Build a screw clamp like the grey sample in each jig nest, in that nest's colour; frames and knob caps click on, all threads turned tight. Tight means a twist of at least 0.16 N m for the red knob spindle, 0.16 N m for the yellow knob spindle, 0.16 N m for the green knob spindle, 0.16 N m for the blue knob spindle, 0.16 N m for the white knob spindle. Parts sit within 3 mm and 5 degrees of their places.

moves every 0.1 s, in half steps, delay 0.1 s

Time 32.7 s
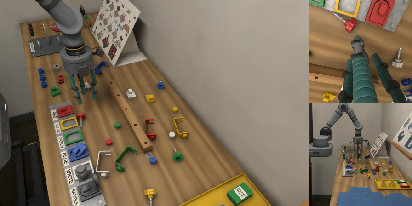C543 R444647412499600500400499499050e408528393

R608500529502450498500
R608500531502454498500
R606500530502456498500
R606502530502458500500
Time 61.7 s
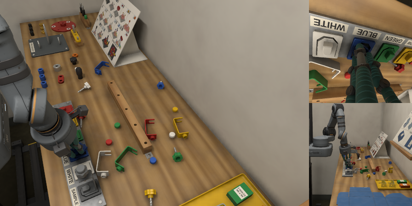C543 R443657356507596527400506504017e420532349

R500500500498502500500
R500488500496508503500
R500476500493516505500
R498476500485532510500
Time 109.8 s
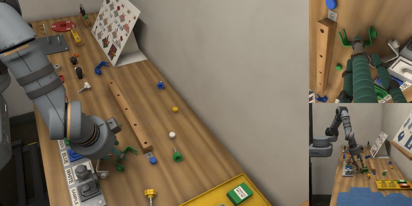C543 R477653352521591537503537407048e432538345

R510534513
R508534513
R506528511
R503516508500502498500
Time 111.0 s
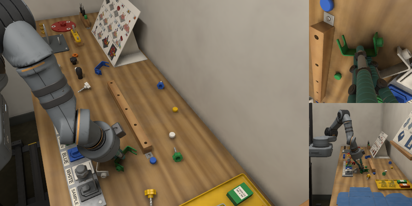C543 R479661355522591536503537407008e436544345

R500498500500500502500
R498482502501502508500
R497464507501506516500
R489462520500516536500
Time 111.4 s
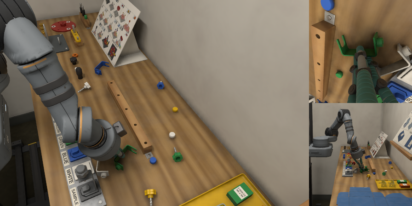C543 R479657356518592536499537407007e437541346

R481468535499526557500
R477476544493530568500
R473480549487532573500
R468482554481534572500
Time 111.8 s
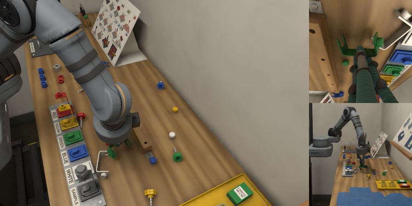C543 R475652364486594533469527409007e446538352

R469486560475532569500
R468488564470530566500
R468490568466528564500
R467492570463526563500
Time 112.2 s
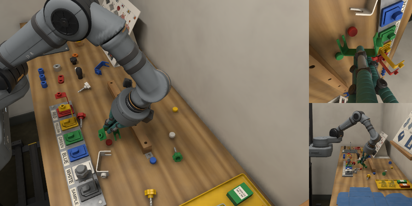C543 R467649378443579521443480420007e467549365

R465494574459522561500
R464496579455518558500
R463498583454514552500
R464506581462510541500
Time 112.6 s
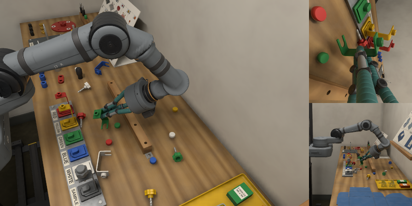C543 R461648392418556509451437439007e477564376

R469514574473508531500
R480520550
R492522524500502502500
R497514507506502497500
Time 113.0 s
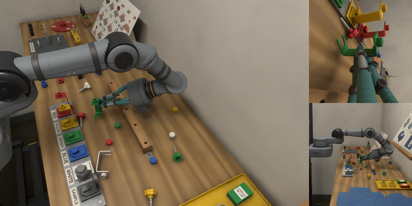C543 R456651405409541503462420453007e481582387

hold
hold
hold
hold
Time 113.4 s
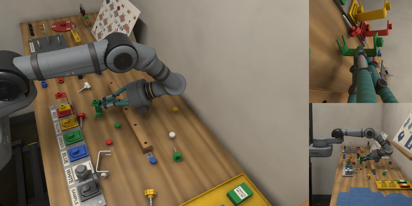C543 R455652405409542505461421452007e480583387

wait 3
R500502500
R500506500
R500510500
R500510500
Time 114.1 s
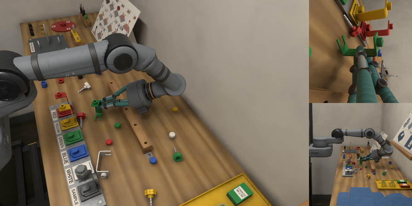C543 R455653405409542505461422452007e480583387

R498510500
hold
R500506500
R502506500
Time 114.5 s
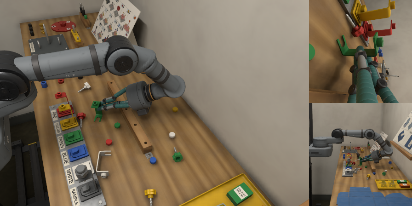C543 R455655406409542505461422452007e480585387

R502506500
R500506500
R500500500
hold
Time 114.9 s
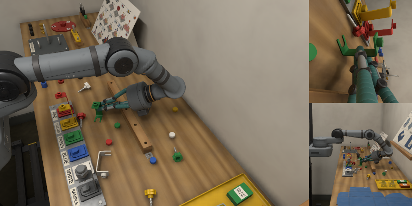C543 R455656405409542505461422452007e481586387

hold
hold
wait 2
R500500500500500500514
hold
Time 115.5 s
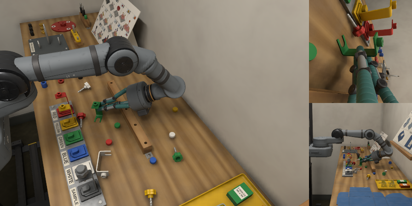C543 R455656406409542505461422452007e480585387

hold
hold
hold
hold
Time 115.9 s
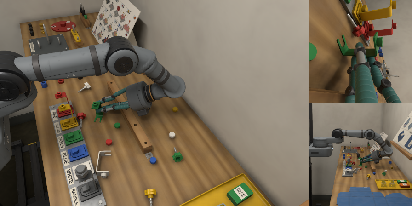C543 R455656406409542505461422452021e480585387

R510496500
R528486500
R542474497507496495500
R548464494522488484500
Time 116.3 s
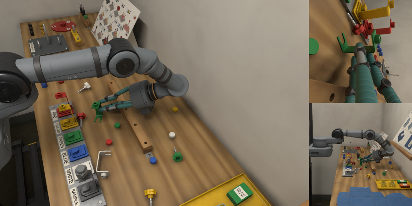C543 R459654405410543505461422451021e482586386

R536458494538478474529
R514462496551466465500
R497468496556456459500
R489472496556450457500
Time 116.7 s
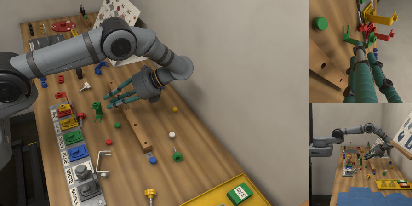C543 R465646404420560504459451423031e480571385

R489474494554444457500
R489478494548440456500
R487480492542436457500
R483482493538434457500
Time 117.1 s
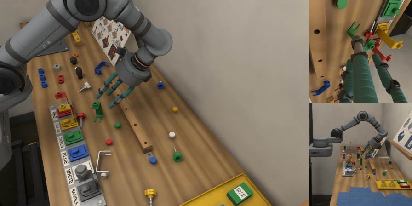C543 R463640403443582503489496401050e463546386

R483484493532430458500
R483484493526428457500e391438499
R482484491520426458500e386446496
R478486491516424459500e387452492
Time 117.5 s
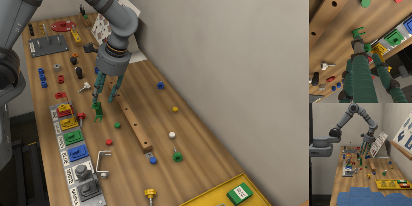C543 R459637402472596502542514410050e440529385

R476490492508426462500
R476494490503434465500
R481504493500456476500
R487516496499484492500
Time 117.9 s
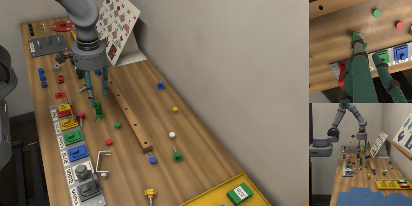C543 R453635400501600501584500446050e414520383

R495518497
hold
R498502500
hold
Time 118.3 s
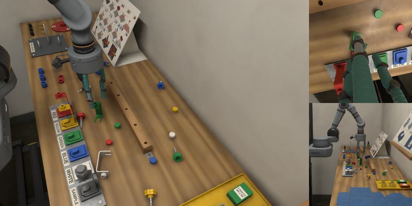C543 R453638399500600500584500446050e415520383

hold
R502508500
R502518500500500500478
R500526500
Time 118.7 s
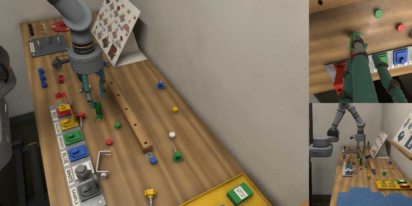C543 R453639399500600500584500446050e416520384

R500528500
R500520500
R500510502500500500462
hold
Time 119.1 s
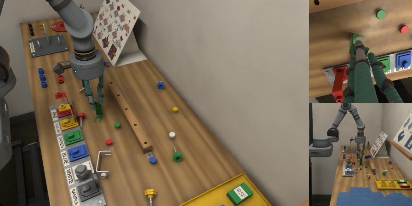C543 R453644399500600499584500446025e420522385

hold
R500500500
hold
hold
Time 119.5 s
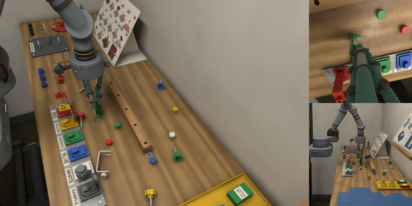C543 R453644399500600499584500446016e420522386

R500496500
R500480498500504500500
R497462494500514500500
R484452478500540500500
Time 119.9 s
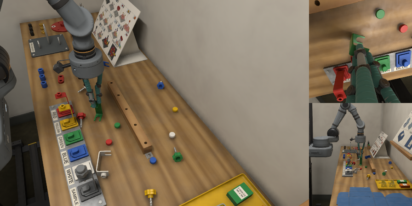C543 R452640399500600500582500442016e417521384

R474452462500564500500
R465458447500578500500
R458466438500582502500e431488475
R453474433500582502500e428494483
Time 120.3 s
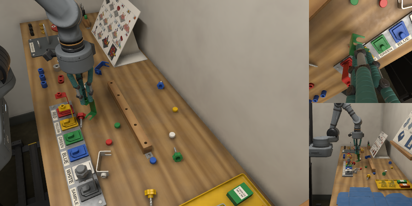C543 R447631390501600501547500412016e406517378

R450482429498578500500e431498489
R455496432496558501500e450500492
R463512443496536503500e474502492
R480522467496518503500
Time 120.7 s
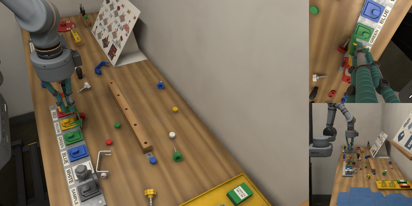C543 R436629375501600501498501400016e391516375

R494526487
hold
R500506500
hold
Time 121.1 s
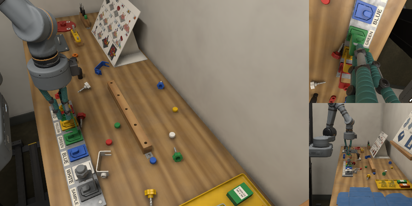C543 R435633373500600500495500400016e393517374

hold
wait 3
R502500500
hold
hold
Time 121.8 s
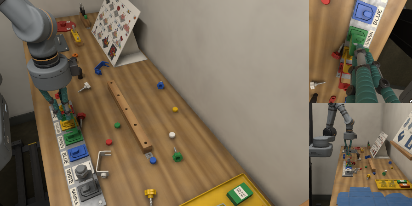C543 R435633373500600500495500400016e394517374

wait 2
R498502500500498500500
R498506500500496500500
R500510500
R500512500e506508497
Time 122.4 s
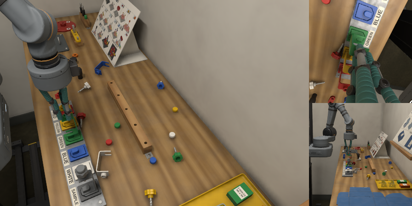C543 R435634373500600500497500400016e395517374

R500512500
R498510500
R500510500
R500510500
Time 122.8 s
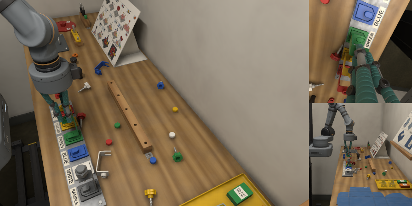C543 R435636373500600500497500400016e396518374

R500510500
R500510500
R500510500
R500512500e506510497
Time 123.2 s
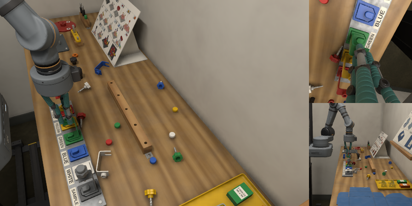C543 R435638373500600500497500400016e398519374

R500518500e505514495
R500522500
hold
hold
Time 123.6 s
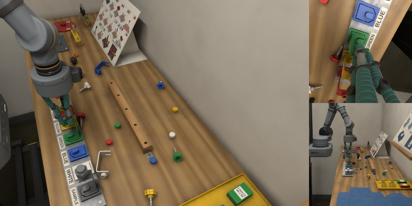C543 R435639373500600500497500400016e397520373

R500510500500500500500
R498502500500500500512
R498500500
hold
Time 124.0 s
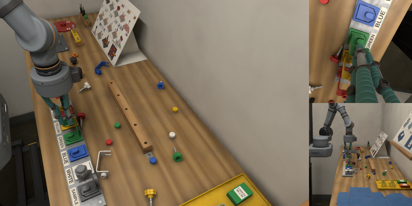C543 R435639373500600500497500400016e397520373

hold
R500498500500498500500
R501482504500492500500
R500466510502482498522
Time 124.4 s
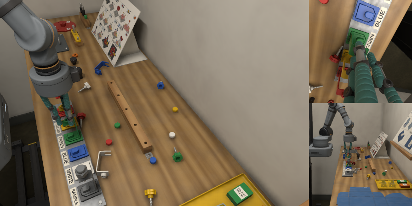C543 R435638373500600500498500400028e395519373

R500470536506454497500
R499484567509426494500
R498496589509414492500
R498502600509412491500
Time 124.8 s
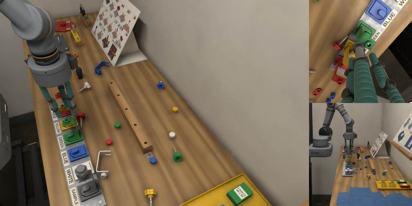C543 R435633381502600504530503405041e391518375

R497504606508414489500
R497506608508416487500
R497508610508418487500
R498510612508422485500
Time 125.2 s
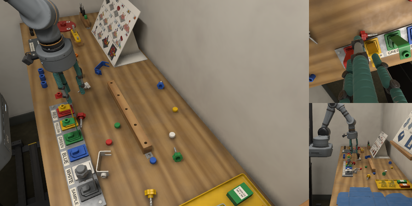C543 R434634406506599512586501449050e391520382

R498512614508426485500e504522538
R496512614507428483500
R496514614507430483500
R498514616507434483500
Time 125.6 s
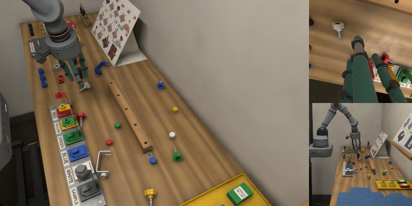C543 R433636430508598519600491502050e392525391

R500518615505438483500
R498520616505442481500
R498526616503450483500
R498530614504456485500
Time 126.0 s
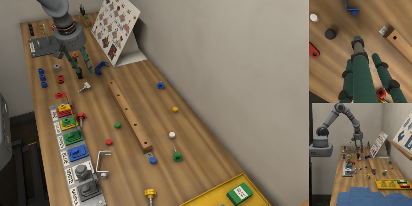C543 R433641455510596525587479545050e395532405

R500536599504470489500
R501538583503484493500
R502534552504496497500
R504528526504504499500
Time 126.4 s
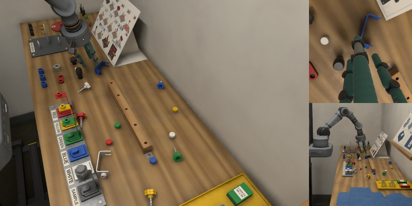C543 R433647473511595528575474561050e398539415

R503516508
hold
R502500500
hold
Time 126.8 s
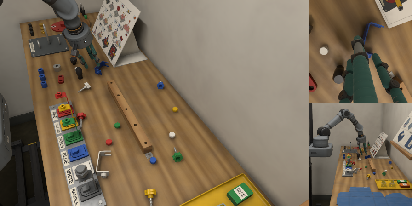C543 R433651476512595529576473559050e399543418

hold
hold
R503508504
R505520507500500502470
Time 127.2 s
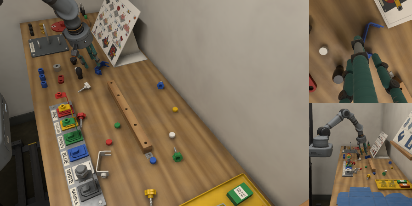C543 R433652476512595529576473559050e399543418

R508532511
R506538511e508532515
R504536512
R502528510
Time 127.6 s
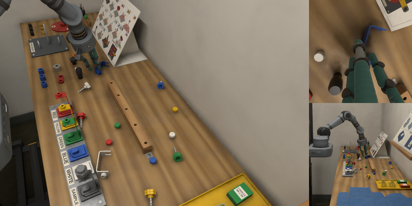C543 R435658478511595529576474559031e401547421

R503518506
R502510502500502500481
hold
hold
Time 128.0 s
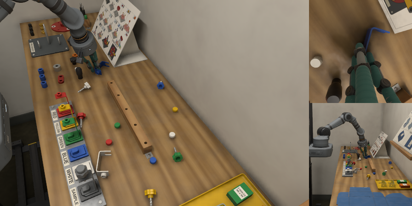C543 R435662480511595529577473558017e402551423

R500500500
hold
hold
hold
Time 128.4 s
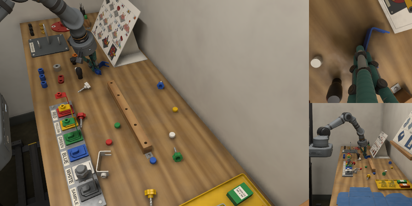C543 R435662480511595529577473558008e402551423

hold
R500498500
R500480500501504504500
R501458496504510512500
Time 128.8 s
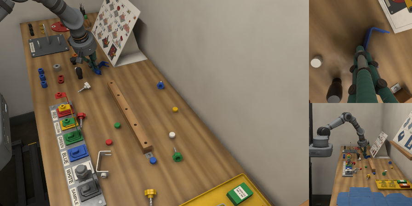C543 R435661479511595529577474558007e402551423

R507444479507524531500
R512442462510538551500
R516446451508546564500
R519452444505548570500
